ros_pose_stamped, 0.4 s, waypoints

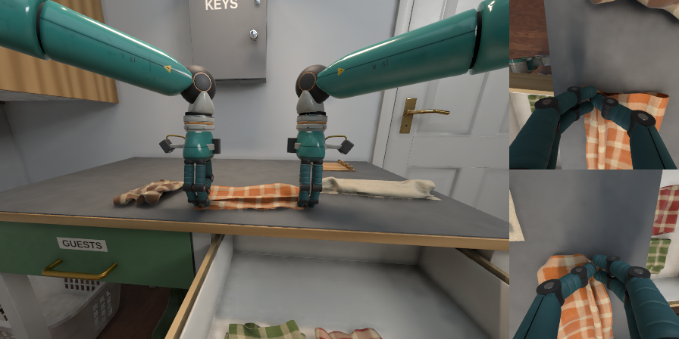R 569 -72 196, -8 1 -100, -100 1 8, 0, tips 0 -6 145, 12 6 147, -12 6 147. L 551 155 195, -8 0 -100, 100 0 -8, 0, tips 0 5 142, 12 -5 144, -12 -7 145. Base. Head 5 15. Camera 192 8 362, 96 8 -26, 9 -100 0
right_pose: {position: {x: 0.5691, y: -0.0719, z: 0.1963}, orientation: {x: 0.704, y: -0.709, z: -0.033, w: 0.024}}
right_gripper: {position: 0.0000}
right_thumb: {thumb_x: 0.0000, thumb_y: -0.0058, thumb_z: 0.1453}
right_index: {index_x: 0.0115, index_y: 0.0059, index_z: 0.1467}
right_middle: {middle_x: -0.0115, middle_y: 0.0061, middle_z: 0.1470}
left_pose: {position: {x: 0.5510, y: 0.1548, z: 0.1954}, orientation: {x: -0.708, y: -0.705, z: 0.026, w: 0.028}}
left_gripper: {position: 0.0000}
left_thumb: {thumb_x: 0.0000, thumb_y: 0.0052, thumb_z: 0.1421}
left_index: {index_x: 0.0115, index_y: -0.0051, index_z: 0.1438}
left_middle: {middle_x: -0.0115, middle_y: -0.0074, middle_z: 0.1446}
base: {forward: 0.0000, left: 0.0000, turn_left: 0.000}
head: {pan: 0.087, tilt: 0.260}

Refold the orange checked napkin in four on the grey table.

right_pose: {position: {x: 0.5625, y: -0.0725, z: 0.1950}, orientation: {x: 0.704, y: -0.710, z: -0.019, w: 0.012}}
right_gripper: {position: 0.0205}
right_thumb: {thumb_x: 0.0000, thumb_y: -0.0234, thumb_z: 0.1452}
right_index: {index_x: 0.0115, index_y: 0.0185, index_z: 0.1463}
right_middle: {middle_x: -0.0115, middle_y: 0.0184, middle_z: 0.1462}
left_pose: {position: {x: 0.5448, y: 0.1544, z: 0.1946}, orientation: {x: -0.708, y: -0.706, z: 0.012, w: 0.015}}
left_gripper: {position: 0.0282}
left_thumb: {thumb_x: 0.0000, thumb_y: 0.0274, thumb_z: 0.1465}
left_index: {index_x: 0.0115, index_y: -0.0204, index_z: 0.1469}
left_middle: {middle_x: -0.0115, middle_y: -0.0197, middle_z: 0.1468}
base: {forward: 0.0000, left: 0.0001, turn_left: 0.000}
